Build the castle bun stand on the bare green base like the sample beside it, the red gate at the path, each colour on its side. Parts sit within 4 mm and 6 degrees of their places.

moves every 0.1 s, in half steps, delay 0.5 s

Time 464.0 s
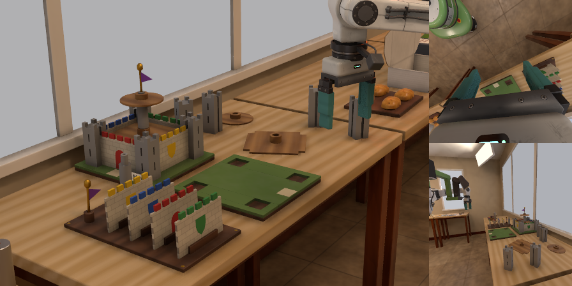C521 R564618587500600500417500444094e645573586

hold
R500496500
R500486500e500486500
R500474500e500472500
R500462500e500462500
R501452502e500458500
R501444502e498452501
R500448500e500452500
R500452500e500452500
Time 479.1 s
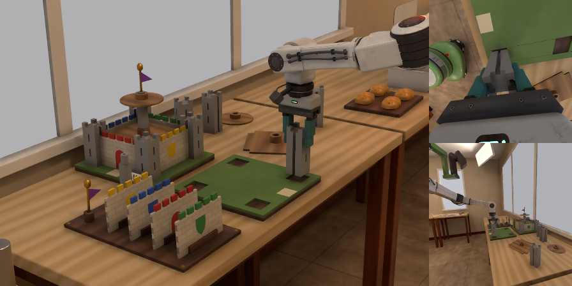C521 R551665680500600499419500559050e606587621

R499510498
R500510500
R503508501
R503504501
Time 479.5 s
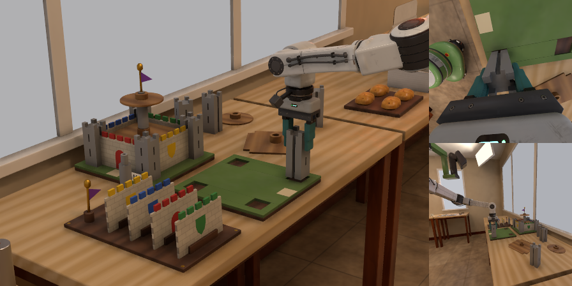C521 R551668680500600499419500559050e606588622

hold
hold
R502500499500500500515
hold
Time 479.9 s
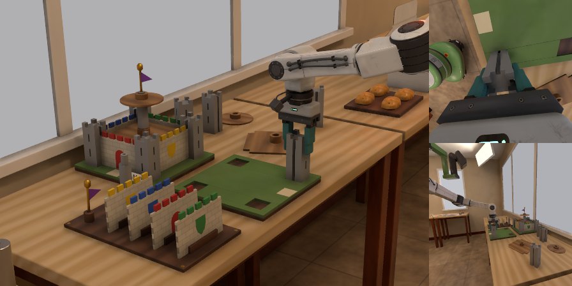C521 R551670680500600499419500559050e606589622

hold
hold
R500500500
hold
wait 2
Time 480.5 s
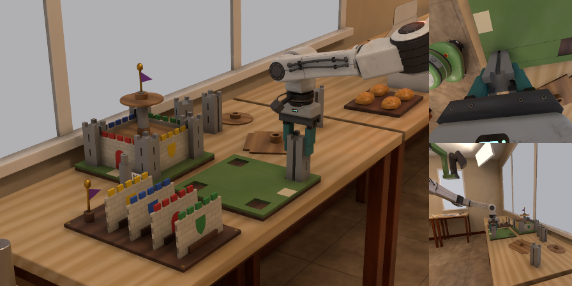C521 R552671680499600499419500559050e607590622

R500480500
R500460500e495474491
R500440500e495462487
R502430499e495462487
R500436500e496466489
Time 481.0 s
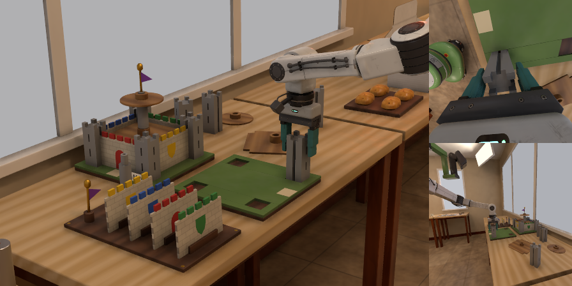C521 R552671680500600499419500559065e607590622

R500452500
R500474500
R502490499
hold
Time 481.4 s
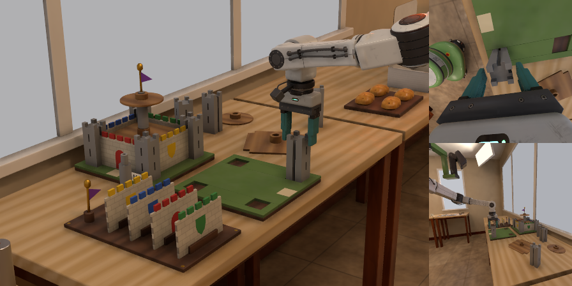C521 R552660680500600499419500559065e606583620

R500500500
hold
B503501502
B508503506
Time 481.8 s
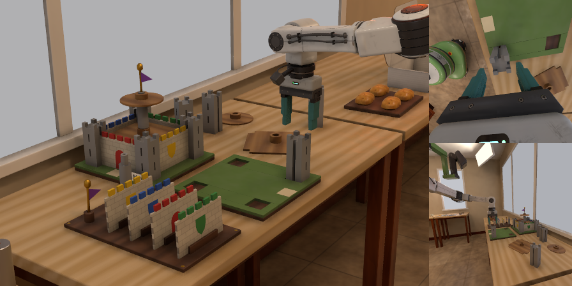C521 R552653680500600499419500559065e605580619

B513505510
B518508514
B523510517
B527511520
B531512524
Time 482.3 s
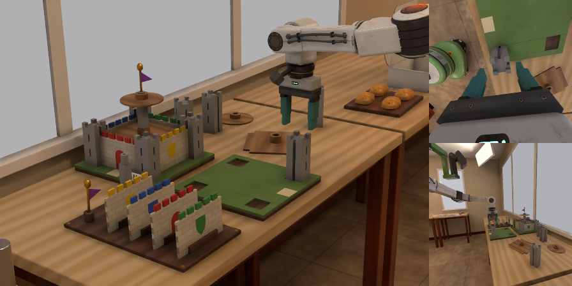C521 R550653679500600499419500558065e604580619

B534514526
B537516528
B538517529
B539517530
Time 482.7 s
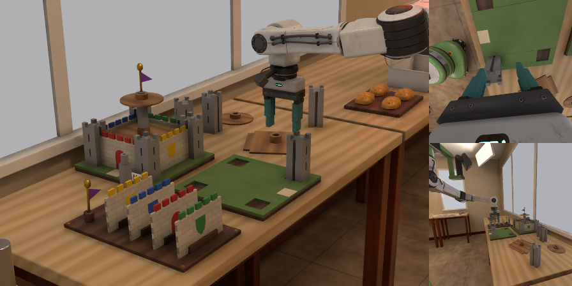C521 R537653676500600499416500554065e594580618

B540517531
B540516531
B539516529
B536516527
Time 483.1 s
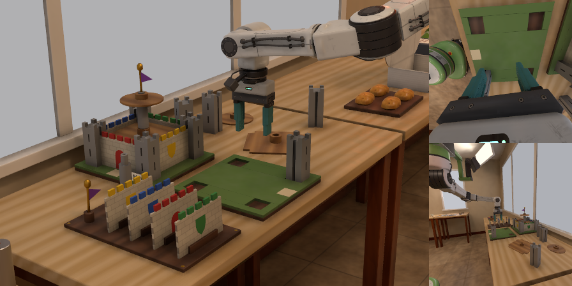C521 R516653668500600499412500547065e578580616

B534514526
B531513524
B527511521
B523509517
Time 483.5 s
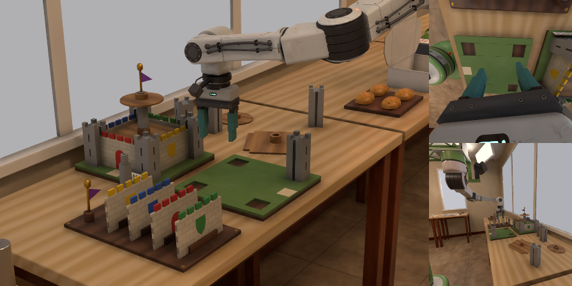C521 R495653658500600499408500538065e561580612

B518507514
B513505510
B508503506
hold
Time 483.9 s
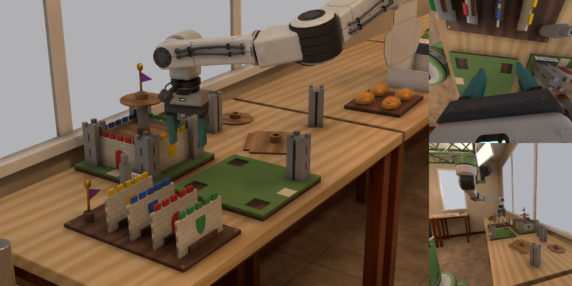C521 R478653649500600499405500531065e548580607

hold
hold
hold
R510500518500504500509
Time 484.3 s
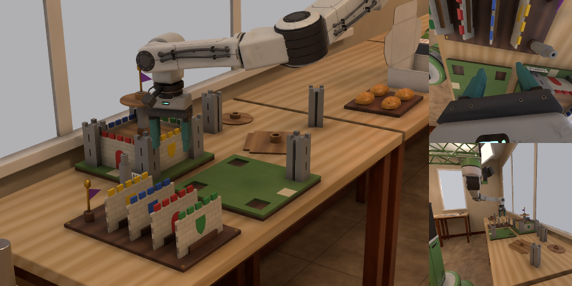C521 R472653644500600499404500528065e543580605

R521500539500508500500
R535500565500514500500
R546500580500518500500
R544500581500518500500e486504512
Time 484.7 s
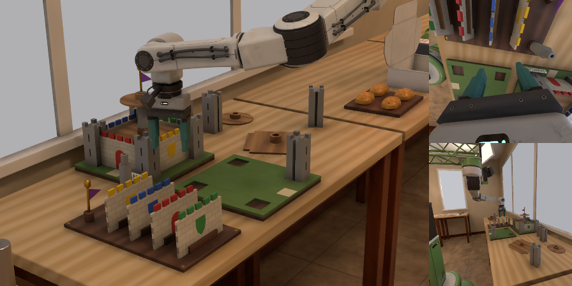C521 R472653644500600499404500528065e543580605

R537502571500514500500e481500515
R527500554500510500500
R521500539502508499500
R521500548502510499500
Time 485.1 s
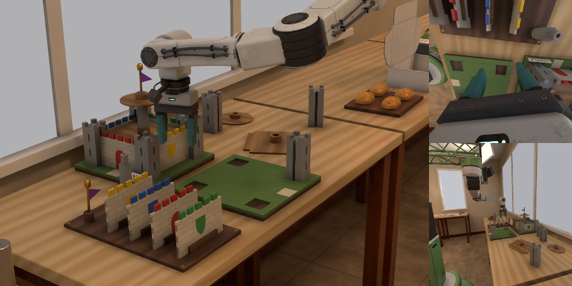C521 R477653654500600499406500535070e542581606

R526500564499514498500
R526500564499514498500
R521500555500512500500
R516502546500510500500
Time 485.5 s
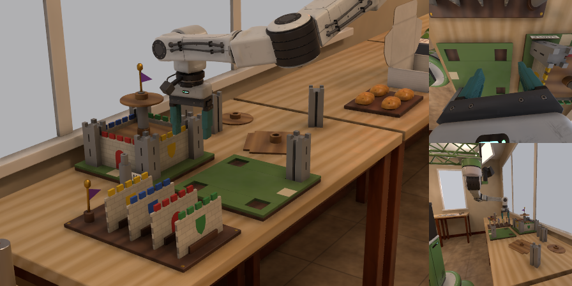C521 R484653668499600499410500544074e539581608

R513502545500510500500e477500524
R515500556502512499500e472500531
R517498568502514499500e467502539
R513500561500514500500
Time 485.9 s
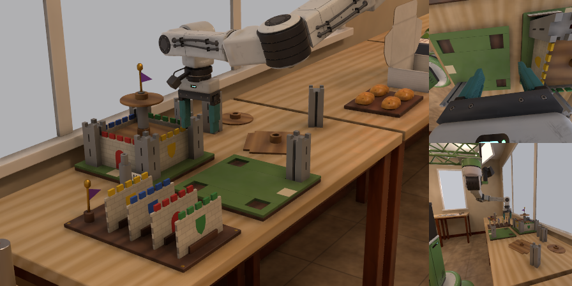C521 R489654681500600499415500553074e534583614

R507500546500510500500
R504500548500510500500
R503500560500512500500
R501500565500514500500
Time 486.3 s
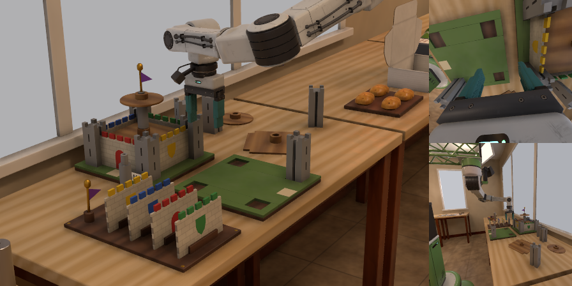C521 R493654694500600500420501560074e528583620

R498500563501514502500
R497500552501512502500
R494500544500510500500
R490500553502510499500
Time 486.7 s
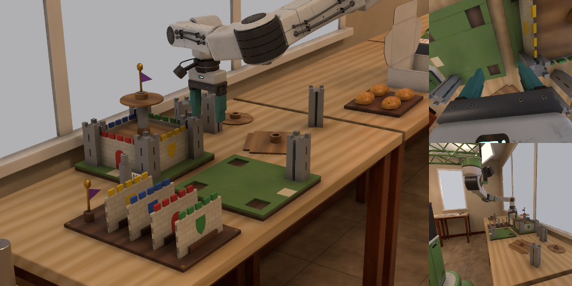C521 R494654705500600499426501567074e522584629

R489502568502514499500
R488502561500514500500
R488500550500510500500
R486498546501510502500e483492544
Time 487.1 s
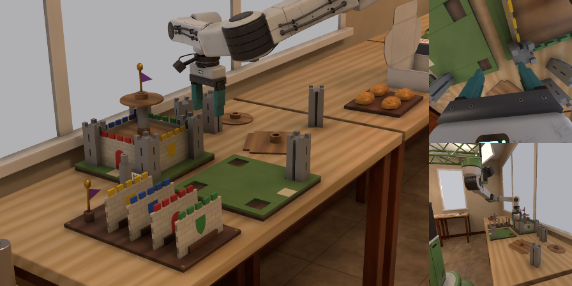C521 R493654715500600499432501573074e517585636

R482500551501512502500e482492551
R475500559500512500500e483494561
R474500565500512500500e485496568
R480500554501512502500
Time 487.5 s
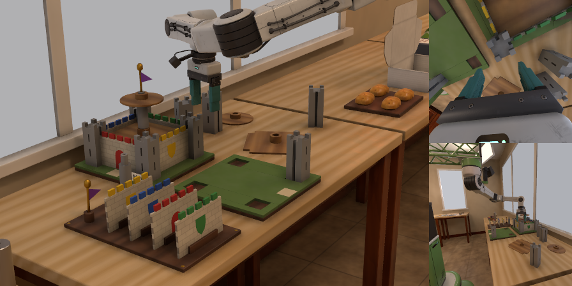C521 R490655728501600499439501579074e512586648

R482500542501510502500
R477500545500510500500
R470500562500512500500
R461500578501516502500
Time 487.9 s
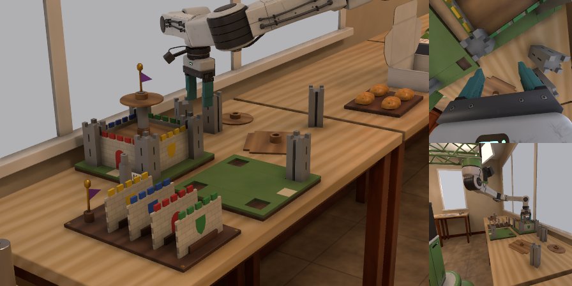C521 R486655740501600499445501584074e509584659

R456500583501518502500
R463500570500516500500
R472500549500512500500
R485498527
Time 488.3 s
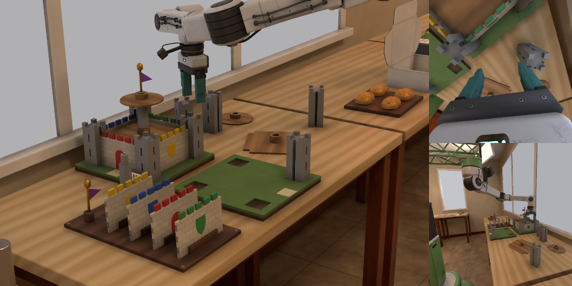C521 R480655752501600499454501589074e507584676

hold
hold
R499500498
hold
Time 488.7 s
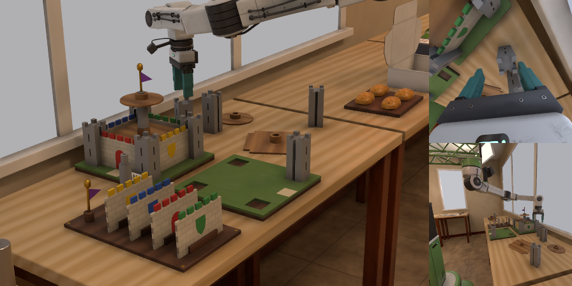C521 R473655766501600499463501593074e507583691

hold
hold
R506514503e503500501
R510530506
R507540505501500502500
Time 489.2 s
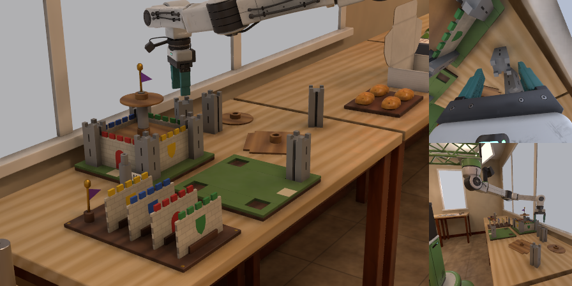C521 R472655768500600499465501593074e508583696

R503544501
R502546499
R502546499
R502544499
R500536500
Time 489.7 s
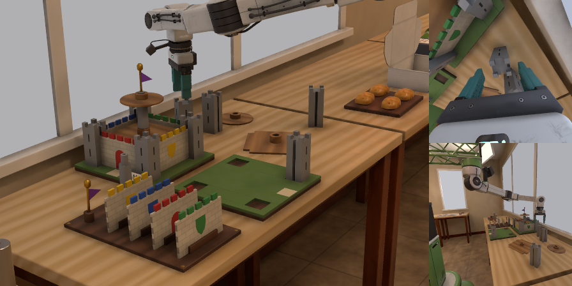C521 R473658769500600499464501593074e508583696

R500522500
hold
hold
R500498500500498500466
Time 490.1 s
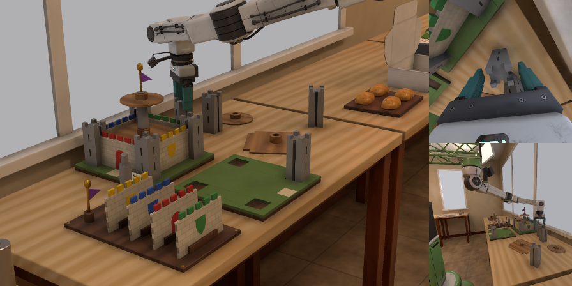C521 R473669769500600500464500593074e511590699

hold
hold
hold
hold
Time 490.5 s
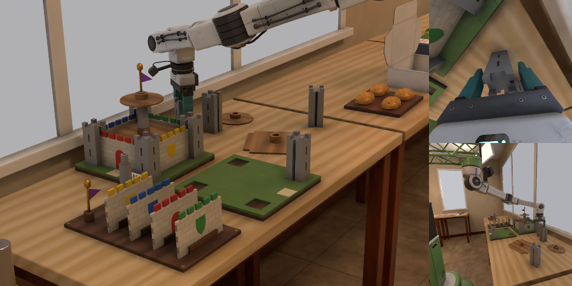C521 R473674769500600500464500593074e512591700

hold
hold
hold
hold
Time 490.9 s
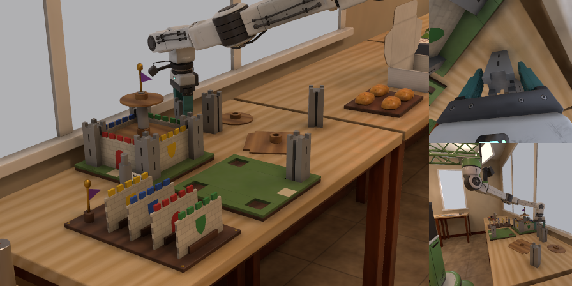C521 R473673769500600500464500593074e512591700

hold
R501486502
R502472499
R507462492
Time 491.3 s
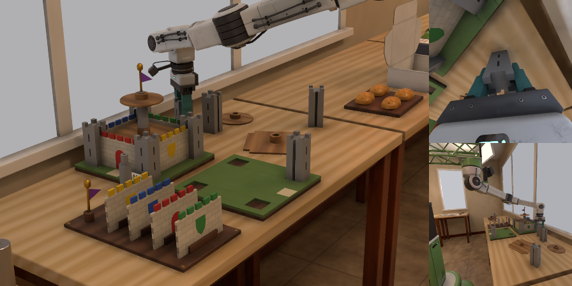C521 R473673769500600500464500593050e512591700

R518458479500498500500e483478457
R539464454500494500500e480480426
R557470430499490498500
R570476412501488497500
R575478404501486497500
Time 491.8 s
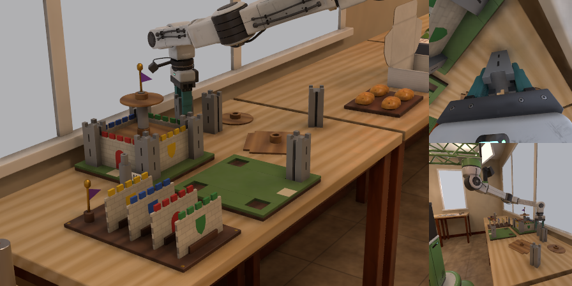C521 R474669768499600500464500593050e510590697

R576482397499484498500e511500382
R576484397499484498500e518496387
R571486393499486498500e527498387
R566490391499486498500e535500390
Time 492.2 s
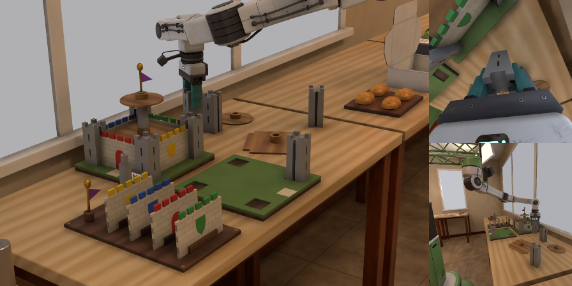C521 R482663758499600500459500591050e508587684

R561492387499484498500e544498389
R556492385499484498500
R549492382500486500500
R544492380498486501500
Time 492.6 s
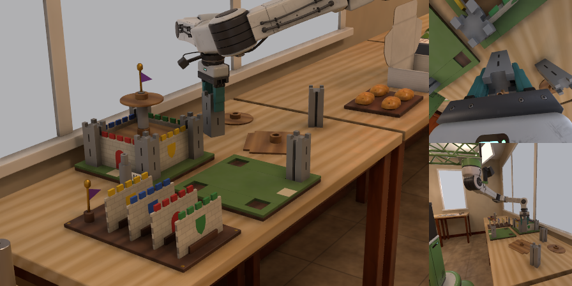C521 R498659736499600501449499586050e510587658

R539492379497484499500
R531492378499484498500
R525492375499484498500
R522492374500486500500
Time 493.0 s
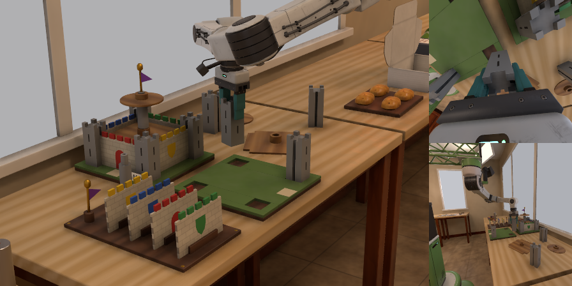C521 R511657712500600501440499580050e519587634

R518492374500486500500
R513492374500486500500
R509492379499486498500
R506494385500486500500e593460465
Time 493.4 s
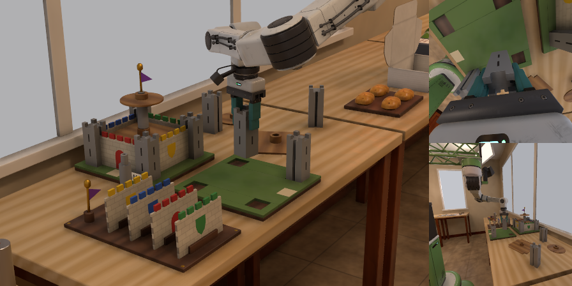C521 R519656683499600500430500572050e543581605

R505506409498490501500
R505520434498492501500
R501532465
R500536488
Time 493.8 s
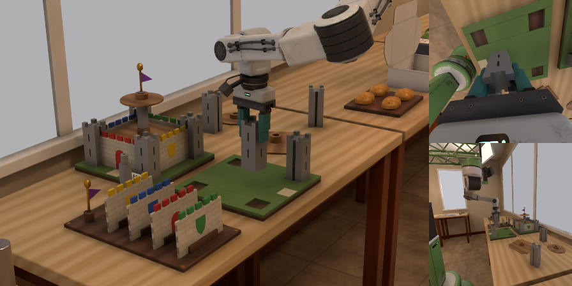C521 R522654659499600500424499565050e562575593

R500526500
R500508500
hold
hold
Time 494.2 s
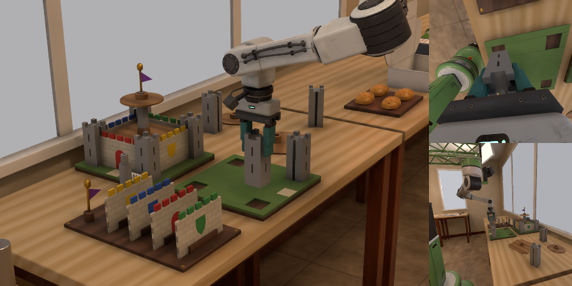C521 R523658641499600500419500559050e580571588

hold
hold
hold
R500500500
R501502502
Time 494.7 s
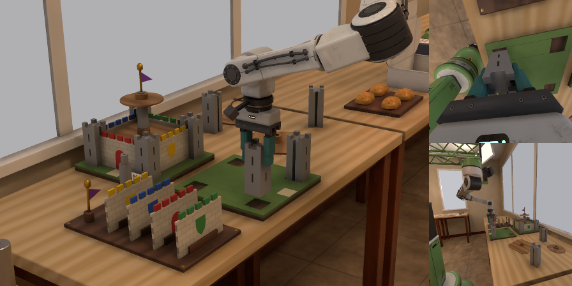C521 R523661641499600500419500559050e579573588

R501506502
R500510500
R500510500
R500510500
R500510500
R500510500
R501510502
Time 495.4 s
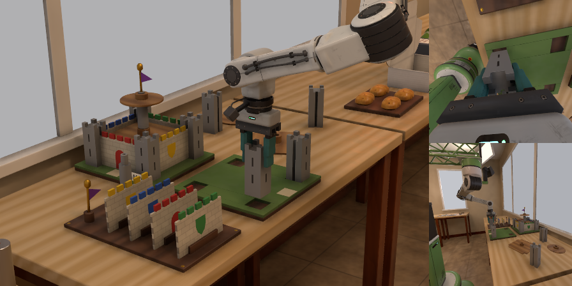C521 R523662641499600500419500559050e579574588

R501510502
R500510500
R500510500
R500510500
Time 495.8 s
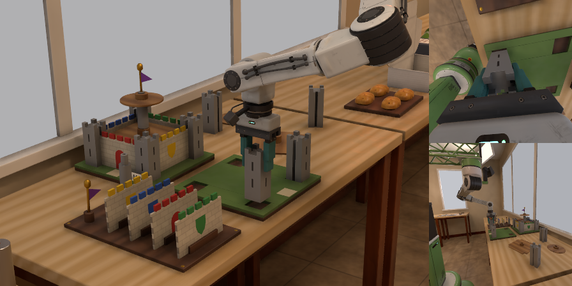C521 R523665641499600500419500559050e579576589

R502510499
R502510499
R500510500
R499508498
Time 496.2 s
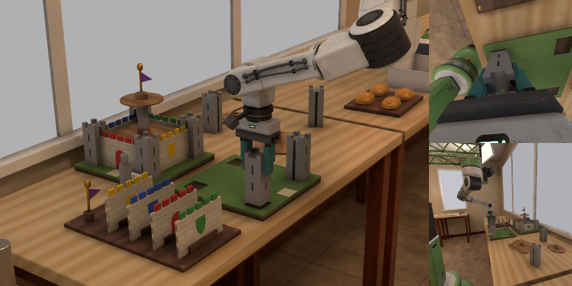C521 R523667641499600500419500559050e579577589

R501504497
hold
hold
hold
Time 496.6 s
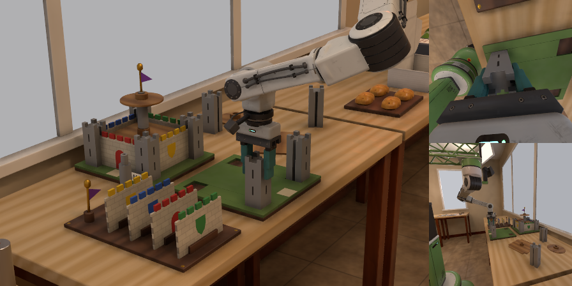C521 R523670641499600500419500559050e579578589

R500502500500500500515
hold
hold
hold
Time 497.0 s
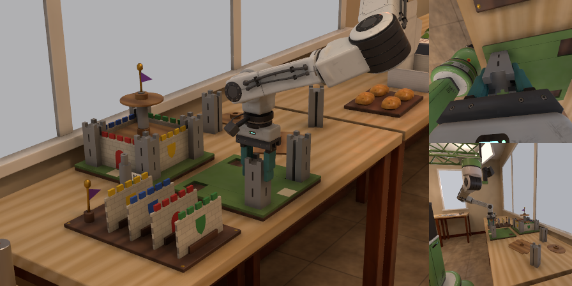C521 R523671641499600500419499559050e579579589

hold
hold
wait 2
R500478500
R500454500500500500509
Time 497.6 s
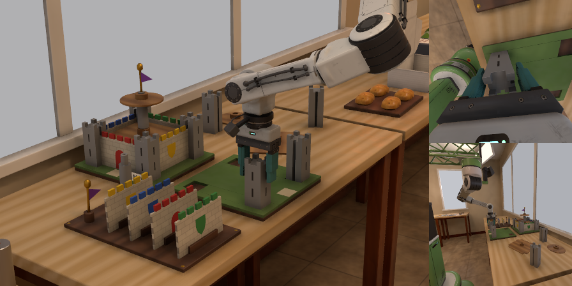C521 R523671641499600500419499559065e579579589

R500432500
R502424504
R504434520500498500500
R508456544499496498500
R513478577501494497500
R521492605502492499500
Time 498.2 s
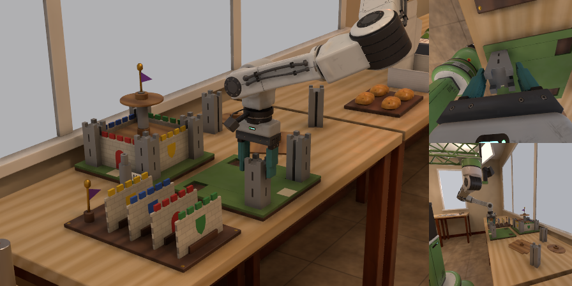C521 R523665641499600500419499559065e580574588

R525500621500490500500
R526502627500488500500
R527504629500488500500
R532502629500488500500
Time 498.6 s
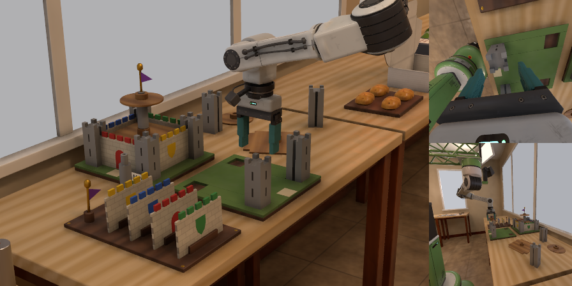C521 R524653647499600499418500557074e575570589

R533502628500488500500
R535502627500490500500
R537502626500490500500
R539502625502488499500
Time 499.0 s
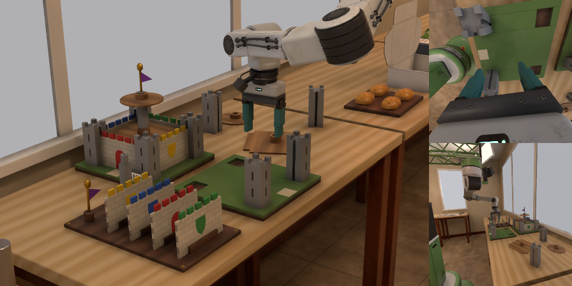C521 R529653670500600500414500552074e560578595

R541502626502488499500e434552641
R545502624500490500500e432526651
R547504623500490500500e439510656
R548504622501490502500e453500656
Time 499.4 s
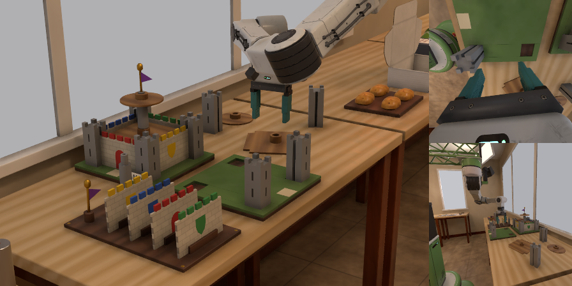C521 R536653700500600499410500544074e532596622

R551502623503490501500e476508652
R553500622502490499500e496516648
R555502621502490499500
R556502620503490501500
